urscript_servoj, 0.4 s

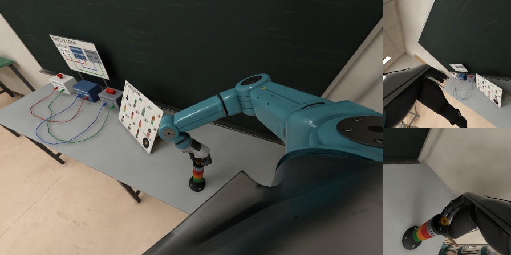R joints 65 39 -100 95 82 -101 -156, 314 -273 247, 0 0 -100, -81 -59 0, 21, tips 15 27 125, 24 62 126, 7 64 125. L joints 159 -24 -81 11 93 -107 38, 343 -66 979, 21 -1 -98, -98 0 -21, 96, tips 15 12 123, 21 -106 124, 4 -106 125. Torso joints 572. Base. Camera 76 -48 827, 52 -41 -75, -61 -79 0
servoj([1.1370, 0.6820, -1.7428, 1.6540, 1.4306, -1.7593, -2.7182]) # right
rq_move(199) # right
set_thumb([0.015, 0.027, 0.125]) # right
set_index([0.024, 0.062, 0.126]) # right
set_middle([0.007, 0.064, 0.125]) # right
servoj([2.7767, -0.4258, -1.4122, 0.1982, 1.6280, -1.8684, 0.6629]) # left
rq_move(0) # left
set_thumb([0.015, 0.012, 0.123]) # left
set_index([0.021, -0.106, 0.124]) # left
set_middle([0.004, -0.106, 0.125]) # left
set_torso([0.572])
set_base([0.000, 0.000, 0.0000])

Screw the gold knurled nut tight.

servoj([1.0650, 0.7848, -1.5943, 1.5376, 1.6836, -1.6120, -2.3376]) # right
rq_move(245) # right
set_thumb([0.016, 0.040, 0.122]) # right
set_index([0.023, 0.059, 0.124]) # right
set_middle([0.007, 0.058, 0.123]) # right
servoj([2.7781, -0.4250, -1.4116, 0.2005, 1.6285, -1.8696, 0.6646]) # left
set_base([0.000, 0.000, -0.0002])
